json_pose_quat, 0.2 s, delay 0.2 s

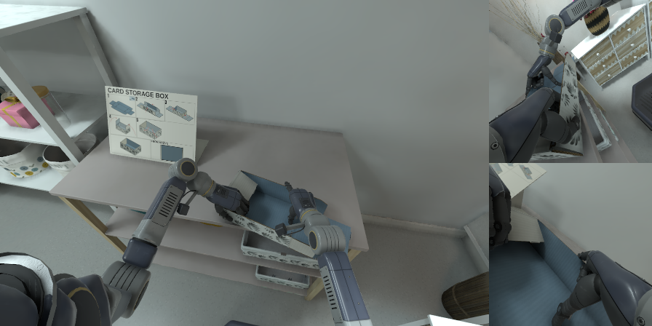R 537 -72 838, 41 19 -89, 88 20 44, 83, tips 15 -16 120, 15 120 117, 6 44 74, -10 40 66, -21 39 59. L 453 113 836, 0 -14 -99, 1 99 -14, 11, tips 25 -42 118, 19 -70 125, 5 -67 124, -13 -84 121, -28 -90 109. Base. Camera 108 13 1463, 69 12 -71, 17 -99 0
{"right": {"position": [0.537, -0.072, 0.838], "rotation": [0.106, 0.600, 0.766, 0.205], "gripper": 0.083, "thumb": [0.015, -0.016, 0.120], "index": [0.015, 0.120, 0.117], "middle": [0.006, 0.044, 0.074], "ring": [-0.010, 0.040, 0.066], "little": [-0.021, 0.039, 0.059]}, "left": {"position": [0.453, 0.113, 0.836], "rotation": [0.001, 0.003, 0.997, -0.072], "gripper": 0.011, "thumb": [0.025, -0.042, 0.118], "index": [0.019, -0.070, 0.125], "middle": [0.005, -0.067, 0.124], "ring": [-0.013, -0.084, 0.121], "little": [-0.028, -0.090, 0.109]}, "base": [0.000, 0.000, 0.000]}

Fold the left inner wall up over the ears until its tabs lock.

{"right": {"position": [0.537, -0.070, 0.820], "rotation": [0.093, 0.590, 0.779, 0.190], "gripper": 0.069, "thumb": [0.013, -0.016, 0.120], "index": [0.020, 0.091, 0.127], "ring": [-0.010, 0.046, 0.073]}, "left": {"position": [0.451, 0.119, 0.847], "rotation": [0.000, 0.020, 0.997, -0.068], "gripper": 0.068, "thumb": [0.015, 0.004, 0.125], "index": [0.019, -0.098, 0.126], "middle": [0.004, -0.102, 0.126], "ring": [-0.013, -0.102, 0.123], "little": [-0.029, -0.103, 0.103]}}
